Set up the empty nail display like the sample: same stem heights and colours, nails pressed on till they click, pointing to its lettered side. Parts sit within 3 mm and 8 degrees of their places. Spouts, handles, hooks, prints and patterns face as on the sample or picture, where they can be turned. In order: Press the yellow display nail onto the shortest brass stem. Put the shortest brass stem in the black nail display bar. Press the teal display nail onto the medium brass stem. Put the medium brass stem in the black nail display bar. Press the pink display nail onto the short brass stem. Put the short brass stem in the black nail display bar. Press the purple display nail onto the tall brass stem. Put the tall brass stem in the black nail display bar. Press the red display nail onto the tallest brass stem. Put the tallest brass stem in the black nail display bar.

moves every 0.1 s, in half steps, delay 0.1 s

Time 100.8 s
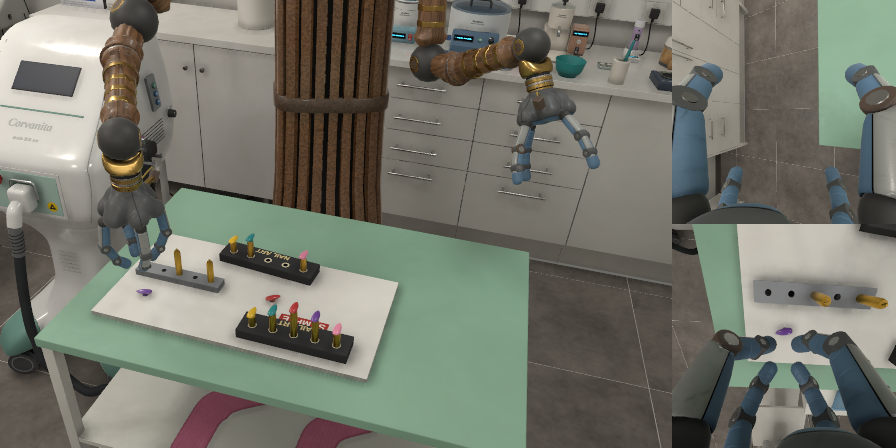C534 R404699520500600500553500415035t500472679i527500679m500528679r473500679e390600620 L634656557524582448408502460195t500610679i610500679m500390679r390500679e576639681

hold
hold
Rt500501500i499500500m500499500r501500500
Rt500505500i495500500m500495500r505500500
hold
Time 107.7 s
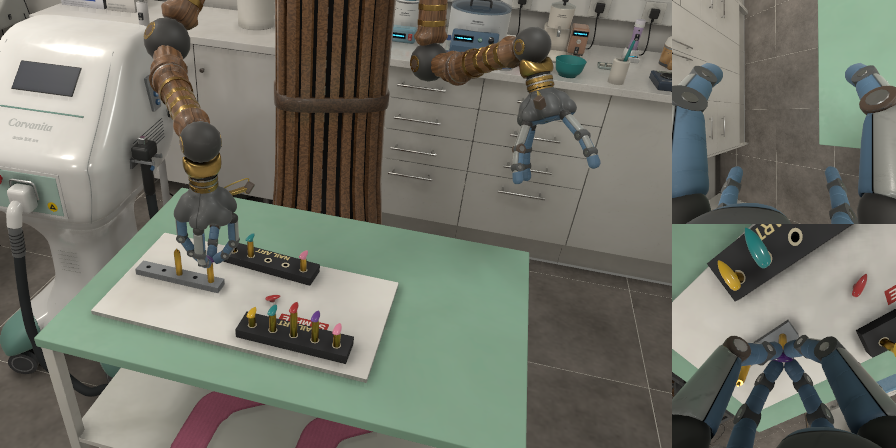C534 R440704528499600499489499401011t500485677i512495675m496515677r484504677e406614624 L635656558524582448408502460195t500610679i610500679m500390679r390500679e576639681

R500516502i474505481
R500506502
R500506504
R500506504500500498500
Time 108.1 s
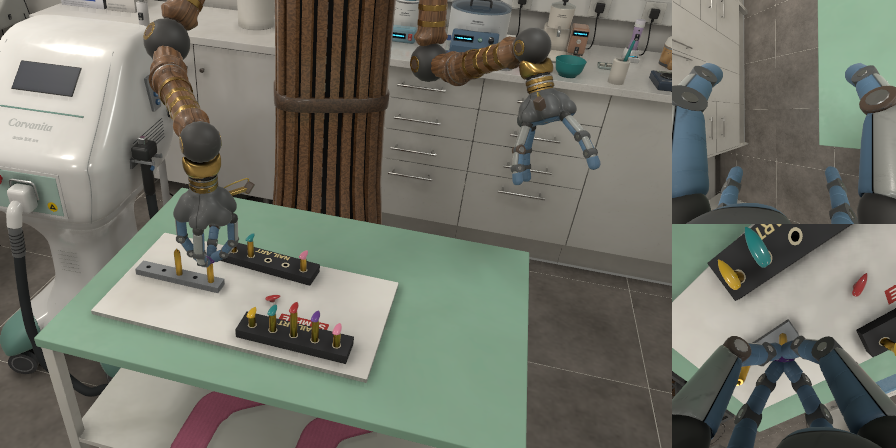C534 R440704528500600500489500401010t500485676i512495675m496515677r484504677e406614624 L635656557524582448408502460195t500610679i610500679m500390679r390500679e576639681

R502506506
hold
hold
R500498502
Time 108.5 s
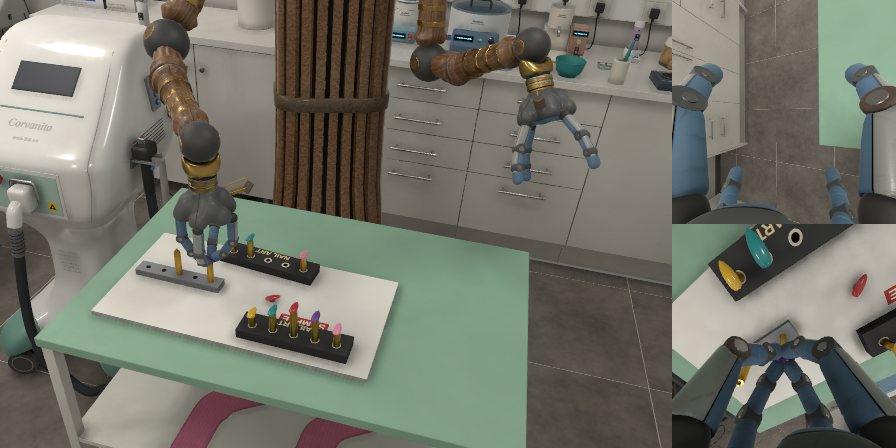C534 R440704528500600500489500401010t500485676i512495675m496515677r485504677e405614625 L635656557524582448408502460195t500610679i610500679m500390679r390500679e576639681

hold
R500502502t500518489i477505485m503473482r527496482
Rt500515491i478505485m501477485r522498485
Rt500516490i477504484m501477484r523498484
Rt500512492i481504488m501481488r518498488
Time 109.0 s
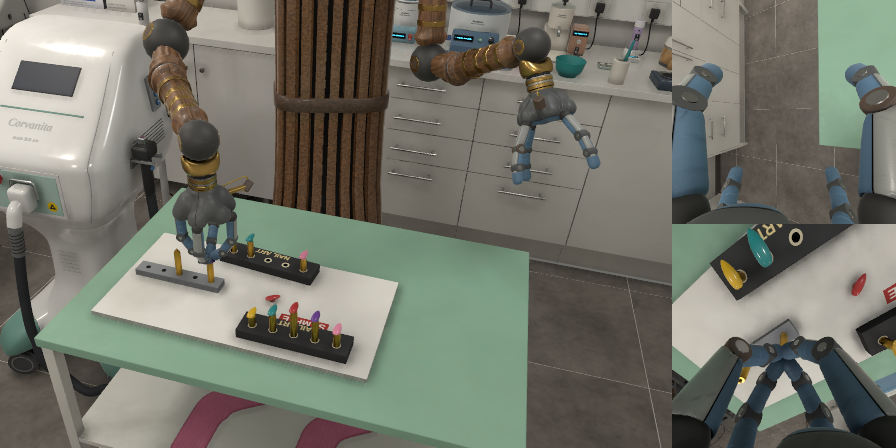C534 R440703528500600500489500401005t500487676i512495675m499512675r489502675e405614625 L635656557524582448408502460195t500610679i610500679m500390679r390500679e576639681

Rt500503498i494504497m501494497r505498497
Rt500493502i508504503m502508503r492498503
Rt500491503i512505504m502512504r488498504
Rt500491503i513506505m502513505r487498505
Rt500494502i512505504m502512504r489498504
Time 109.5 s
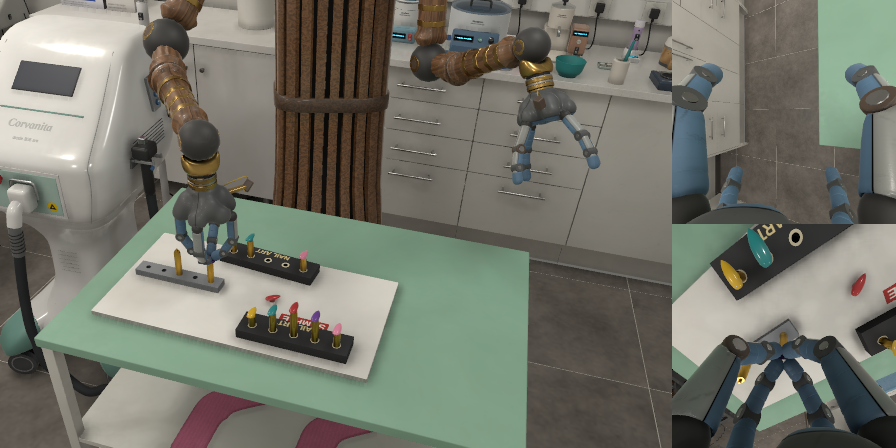C534 R440703528500600500489500401019t500479678i518498677m500518677r481500677e405614625 L635656557524582448408502460195t500610679i610500679m500390679r390500679e576639681

R500504504t500499500r497500501
R500502506i502502501m500503501r501500500
R500504506t500502500i497499500m499497500r503501500
R502510504t500501500i496498499m499496499r502501499
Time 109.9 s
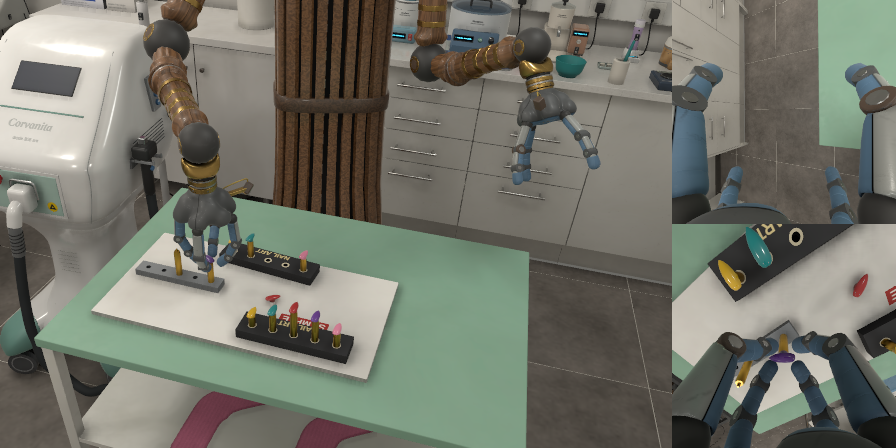C534 R440704528500600500489500401030t500477679i527502680m501527680r476499679e406615626 L634656557524582448408502460195t500610679i610500679m500390679r390500679e576639681

R502514502i496498499
R500516502
R498512502
R500508502
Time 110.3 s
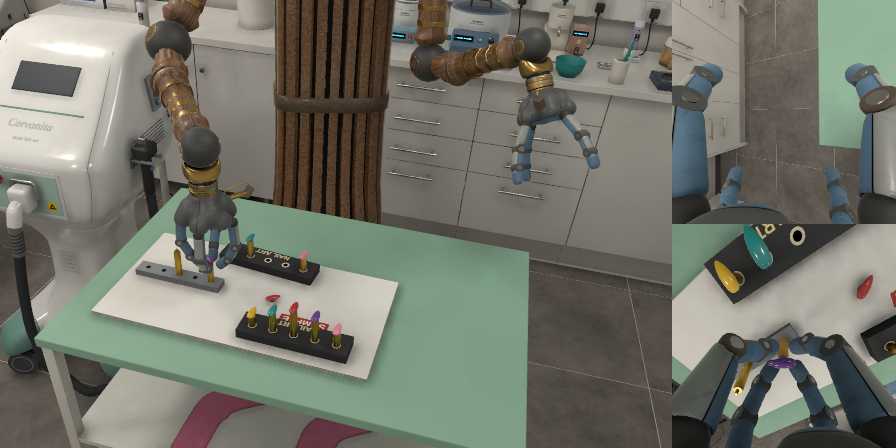C534 R440708529500600500489500401026t500478679i522500679m500523679r478500678e407615625 L635656557524582448408502460195t500610679i610500679m500390679r390500679e576639681

hold
hold
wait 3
R498498502
hold
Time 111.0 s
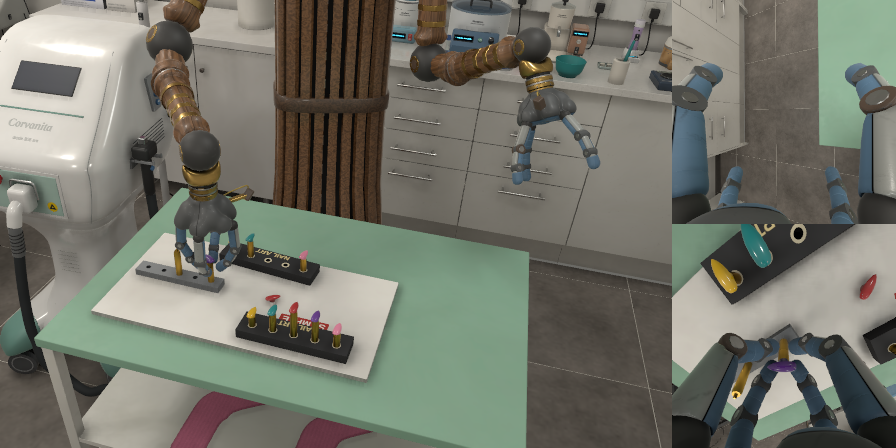C534 R440709529500600500489500401026t500478679i522500679m500523679r477500678e407615625 L634656557524582448408502460195t500610679i610500679m500390679r390500679e576639681

hold
hold
Rt500504500i496500500m500496500r503500500
Rt500505500i494500500m500495500r504500500
Rt500505500m500495500r504500500
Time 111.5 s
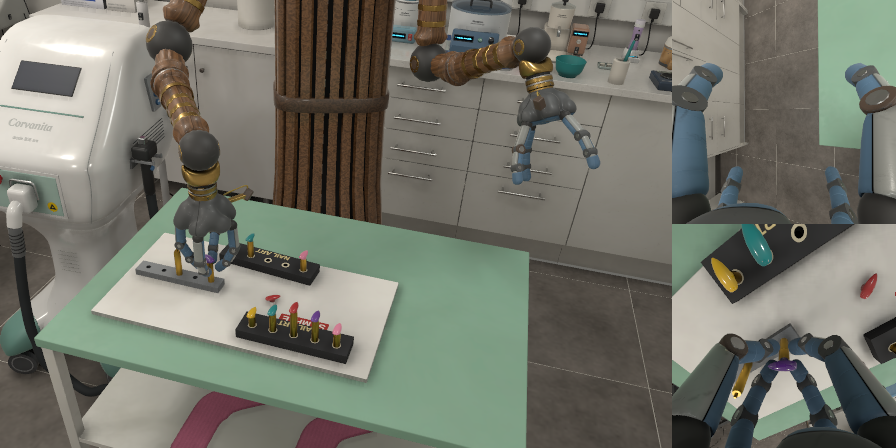C534 R440709529500600500489500401020t500481679i520500679m500521679r479500679e407615625 L634656557524582448408502460195t500610679i610500679m500390679r390500679e576639681

Rt500505500i494500499m500494499r505500500
Rt500505500i494500499m500494499r505500500
Rt500505500i494500500m500495500r505500500
Rt500502499i498500499m500498499r502500499
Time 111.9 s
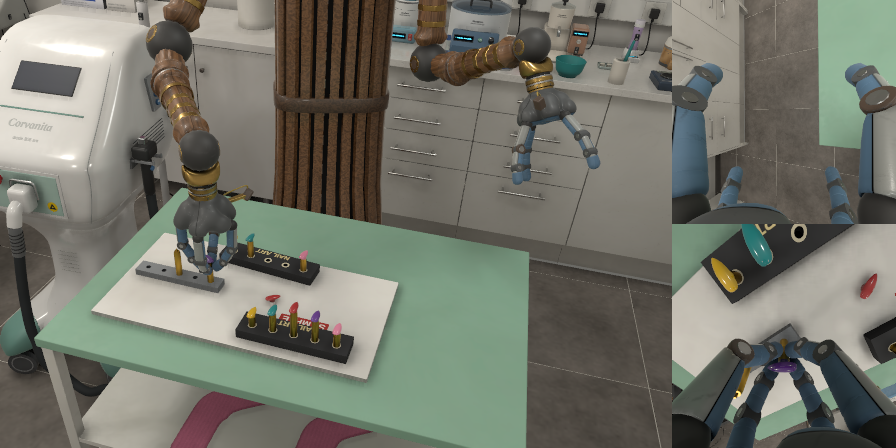C534 R440709529500600500489500401012t500485680i515500680m500516680r483500680e407615625 L635656557524582448408502460195t500610679i610500679m500390679r390500679e576639681

R500500502t500507495i490500493m500490493r510500494
Rt500513492i482500488m500482488r518500489
Rt500515490i478500485m500478486r521500486
R500496502t500515491i479500487
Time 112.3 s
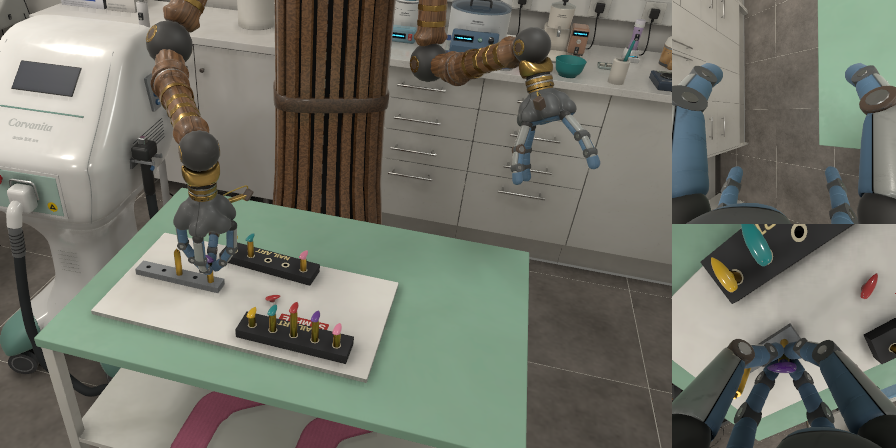C534 R440709528500600500489500401009t500486678i514500678m500515678r485500678e407615625 L634656557524582448408502460195t500610679i610500679m500390679r390500679e576639681

R500488502r520500487
R502478502t500514492r520500488
R504470504500502500500
R510470506500506500500
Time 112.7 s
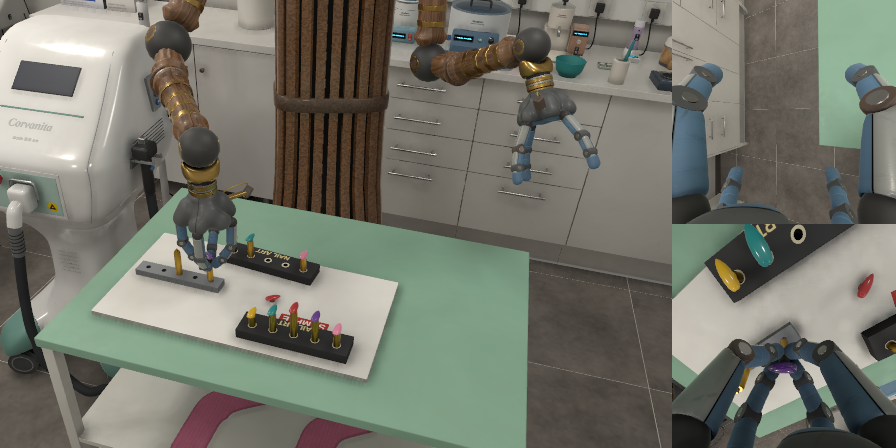C534 R440705529500600500488500401009t500487678i514500678m500515678r485500678e406615626 L634656557524582448408502460195t500610679i610500679m500390679r390500679e576639681

R524478510500516500500
R538486514500526500500e516508500
R548490519500532500500e522514502
R552494521500536500500e530518506
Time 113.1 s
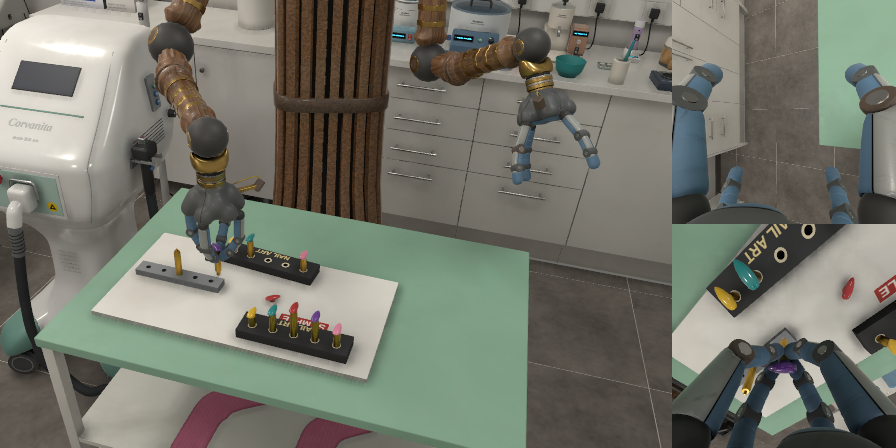C534 R447702531500600500471500404009t500487678i514500678m500515678r485500678e409618628 L634656557524582448408502460195t500610679i610500679m500390679r390500679e576639681

R554496523500538500500e534518506
R552496523500536500500e534518506
R552496521500536500500e534518506
R552498521500536500500e536516504
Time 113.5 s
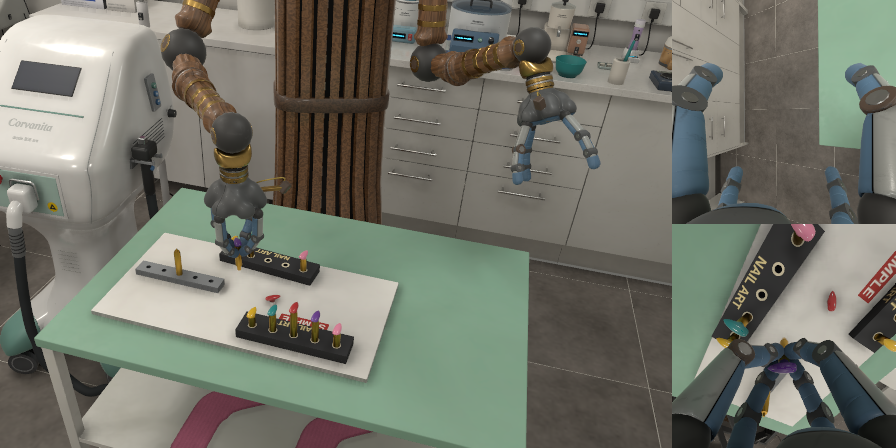C534 R459701535500600500445500417009t500487678i514500678m500515678r485500678e416622631 L635656557524582448408502460195t500610679i610500679m500390679r390500679e576639681

R552496521500536500500e534516504
R552498523500536500500e534514504
R552500521500536500500
R552498519500536500500
